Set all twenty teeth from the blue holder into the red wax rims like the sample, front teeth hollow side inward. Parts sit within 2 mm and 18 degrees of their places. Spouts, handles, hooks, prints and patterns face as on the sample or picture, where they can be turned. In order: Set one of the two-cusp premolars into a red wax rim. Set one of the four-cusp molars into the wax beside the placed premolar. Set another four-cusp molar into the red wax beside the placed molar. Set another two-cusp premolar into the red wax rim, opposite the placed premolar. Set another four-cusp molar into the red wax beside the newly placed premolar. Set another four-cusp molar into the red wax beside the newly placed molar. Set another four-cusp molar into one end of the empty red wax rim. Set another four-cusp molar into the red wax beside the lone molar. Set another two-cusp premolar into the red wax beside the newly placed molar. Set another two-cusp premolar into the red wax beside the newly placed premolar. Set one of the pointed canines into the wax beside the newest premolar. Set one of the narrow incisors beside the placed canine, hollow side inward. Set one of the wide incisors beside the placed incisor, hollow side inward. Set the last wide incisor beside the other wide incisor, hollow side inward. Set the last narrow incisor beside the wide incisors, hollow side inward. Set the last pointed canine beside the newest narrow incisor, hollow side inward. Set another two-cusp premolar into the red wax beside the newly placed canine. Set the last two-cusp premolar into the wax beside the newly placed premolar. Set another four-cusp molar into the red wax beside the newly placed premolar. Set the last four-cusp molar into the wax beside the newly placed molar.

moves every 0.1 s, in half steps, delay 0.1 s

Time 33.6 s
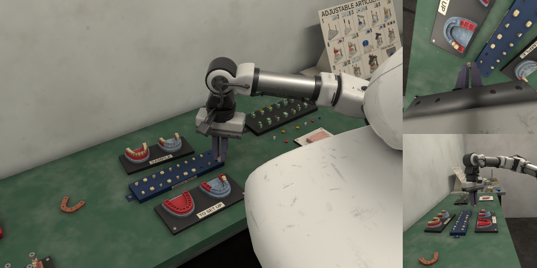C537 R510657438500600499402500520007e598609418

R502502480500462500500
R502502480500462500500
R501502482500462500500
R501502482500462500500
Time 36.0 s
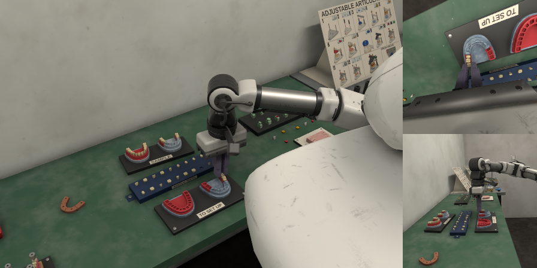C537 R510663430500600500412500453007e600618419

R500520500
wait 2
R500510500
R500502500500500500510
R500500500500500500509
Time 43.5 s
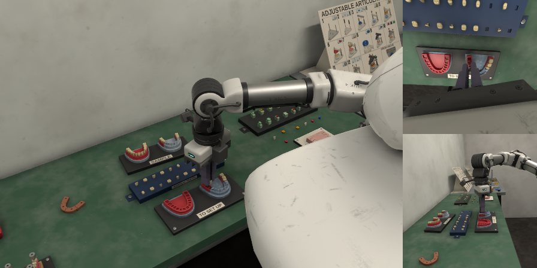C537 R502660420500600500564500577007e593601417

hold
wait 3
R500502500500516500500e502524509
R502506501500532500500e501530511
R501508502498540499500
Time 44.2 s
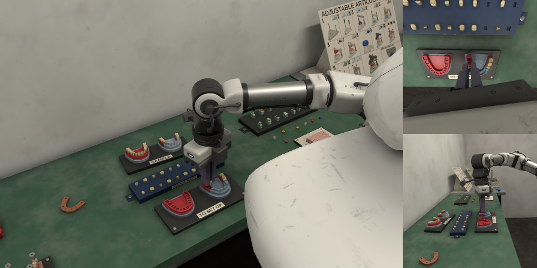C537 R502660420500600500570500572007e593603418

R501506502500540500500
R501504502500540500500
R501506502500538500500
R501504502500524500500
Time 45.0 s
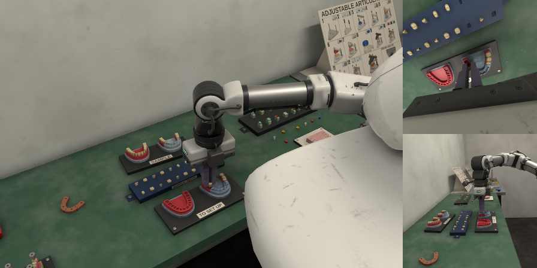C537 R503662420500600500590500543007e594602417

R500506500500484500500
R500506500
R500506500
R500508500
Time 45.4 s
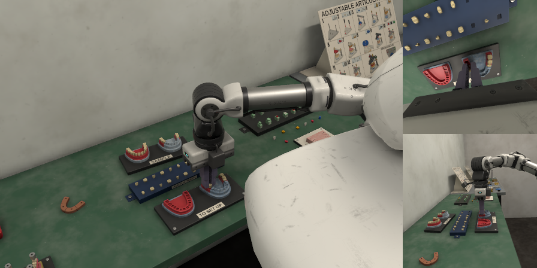C537 R503663420500600500586500551007e594604418

hold
hold
R500514500
R500522500
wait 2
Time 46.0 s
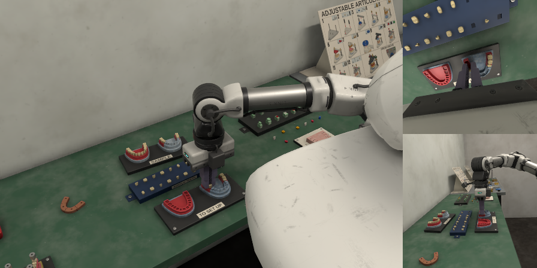C537 R503663420500600500586500551007e593604418

R500512500
R500502500
R501498498
hold
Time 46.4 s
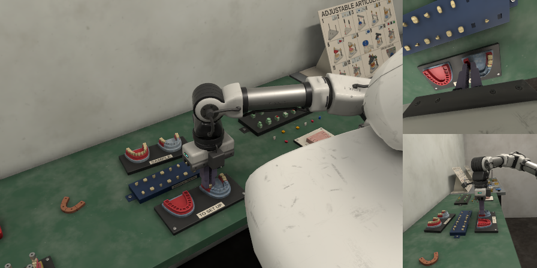C537 R503663420500600500586500551006e593604418

R501500498
R500504500
R500506500
R500508500
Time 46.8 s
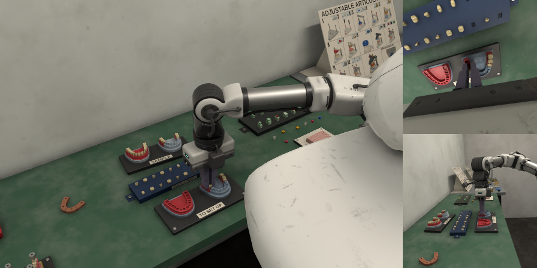C537 R503663420500600500586500551006e594604418

hold
hold
R500504500
R500502500500500500510
R500500500500500500509
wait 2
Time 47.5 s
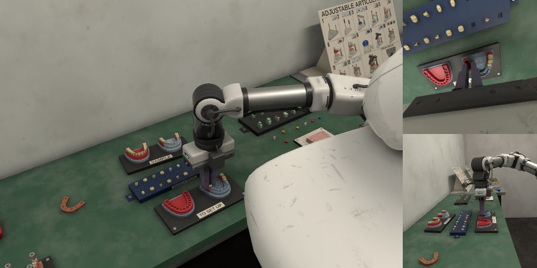C537 R503663420500600500586500551015e594604418

hold
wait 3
R500498500500492500500
R500498500500482500500
R498498499500478500500
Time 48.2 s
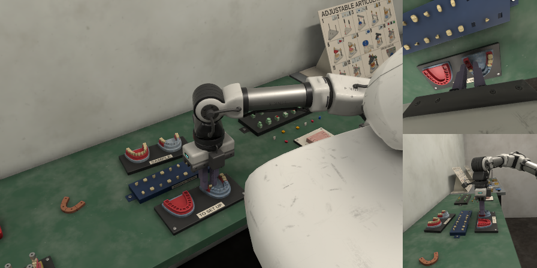C537 R503663420500600500585500552015e594604418

R499498498500480500500
R501498498500488500500
hold
hold
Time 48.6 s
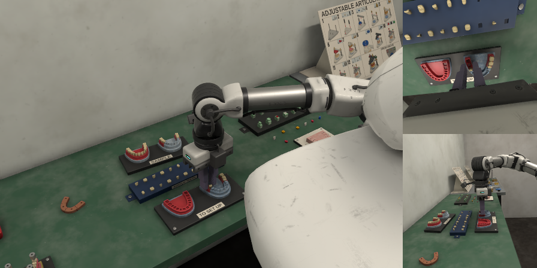C537 R502663420500600500578500563015e594605419

R500500500500500500485
hold
hold
hold
hold
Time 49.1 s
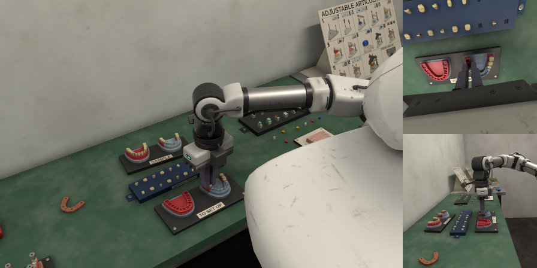C537 R503663420500600500577500563007e594605418

hold
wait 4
R500500500500490500500
R498500499500480500500
R498500499500476500500
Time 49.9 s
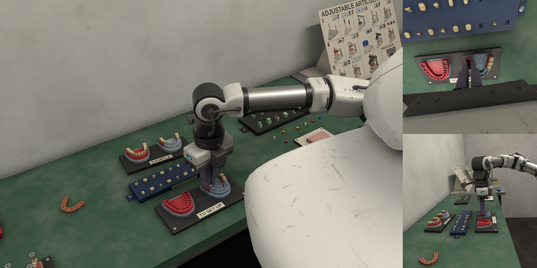C537 R503663420500600500575500567006e594605419

R498502499500480500500
R501502498500486500500
R500504500500490500500
R500506500500498500500
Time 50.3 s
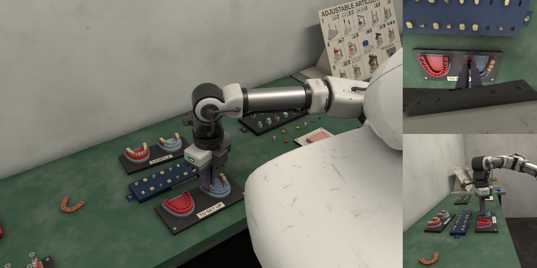C537 R502663420500600500565500576006e593606419

R500510500500504500500
hold
hold
R500504500
R500500500
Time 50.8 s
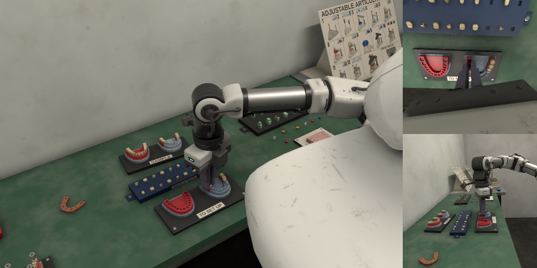C537 R502663420500600500566500575007e593606419

R502500501
hold
R501502502
hold
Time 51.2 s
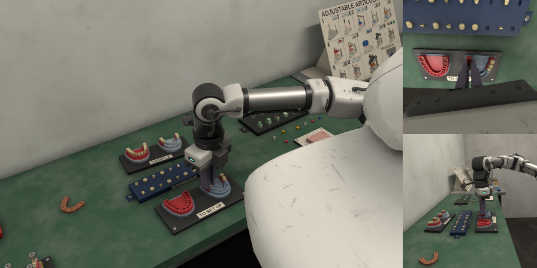C537 R502663420500600500566500575007e594607419

hold
R500504500
R500508500
R500510500
hold
hold
R500518500
R500524500
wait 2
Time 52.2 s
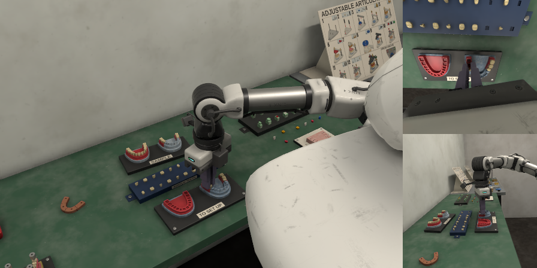C537 R503663420500600500566500575007e593607419

R500524500
hold
R500522500
R500512500
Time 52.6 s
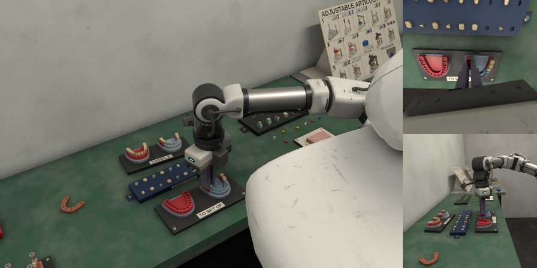C537 R503663420500600500566500575007e593607419

R500502500498500499510e501508502
R500500500500502500508
hold
hold
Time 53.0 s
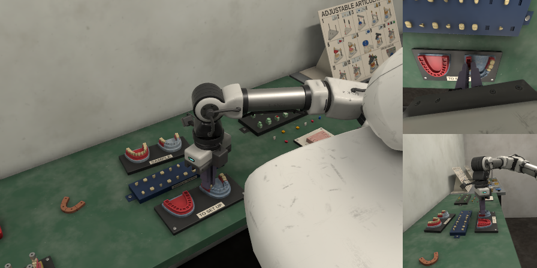C537 R503663420500600500566500575007e593608419

hold
hold
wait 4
R500490500
R500480500
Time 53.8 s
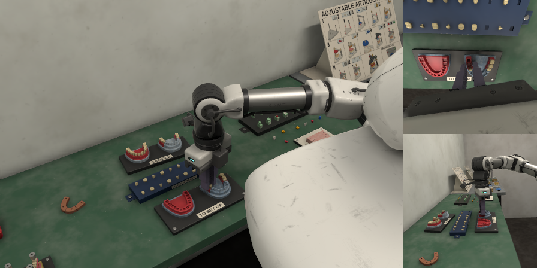C537 R503663420500600500566500575015e594607419

R500474500
R500474500
R500484500
R500494500
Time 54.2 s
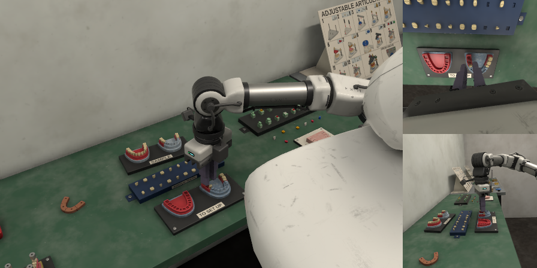C537 R503658420500600500566500575015e593605419

hold
hold
R497508497500496500485
R495514496
R495516496500496500500
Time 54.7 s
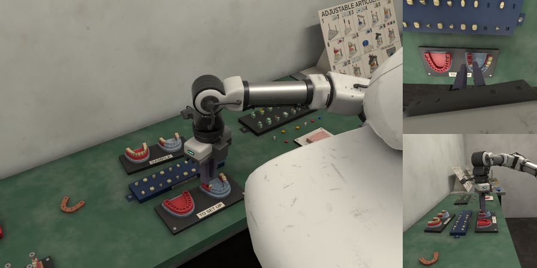C537 R502658419500600500565500576015e593605419

R498514499
hold
hold
hold
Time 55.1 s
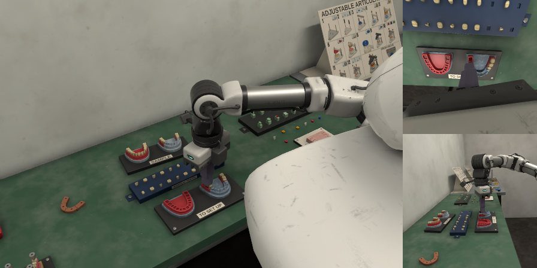C537 R502661419500600500564500576000e593606419

hold
hold
R500506500
R500510500
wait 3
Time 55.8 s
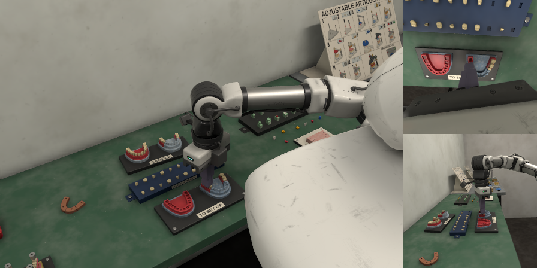C537 R502662419500600500564500576000e593607420

R499502498
R499504498
R500508500
R500516500
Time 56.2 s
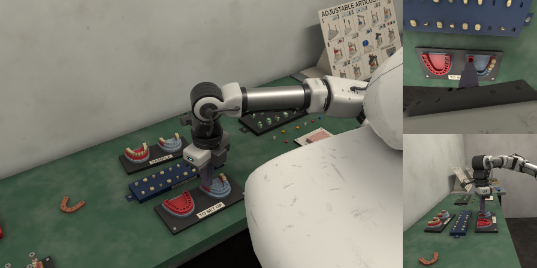C537 R502662419500600500564500576000e593607420

R500524500
R500522500
R500522500498500499500
hold
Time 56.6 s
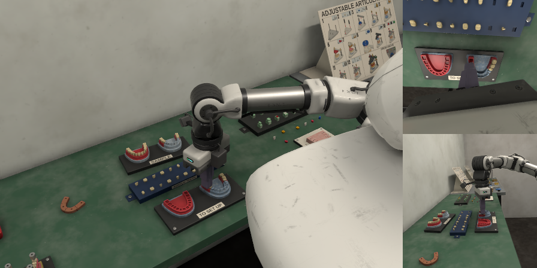C537 R502662419500600501565500576000e592607420

hold
R500512500
R500500500
R500492500
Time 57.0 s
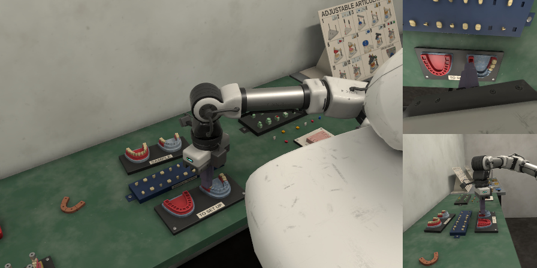C537 R502662419500600500565500576000e592607420

R500484500500498500516
R499482502500488500500
R498484506500476500500
R495490509500468500500
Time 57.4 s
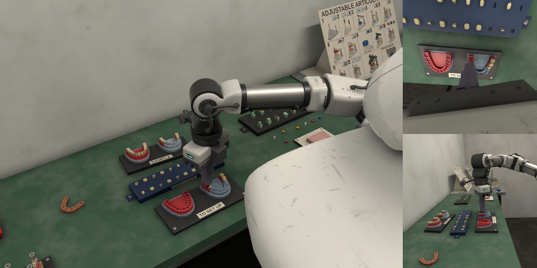C537 R502659419501600499560500580000e592606420

R492494512500464500500
R489496516499464502500
R490496520499464502500
R490498522502464501500
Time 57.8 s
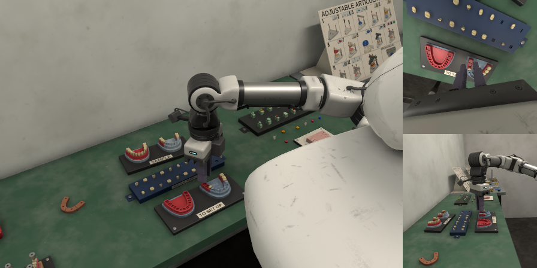C537 R500658422500600499538501592016e591608421

R488500521502462501500
R486500521500462500500
R488498521500464500500
R488500521500464500500
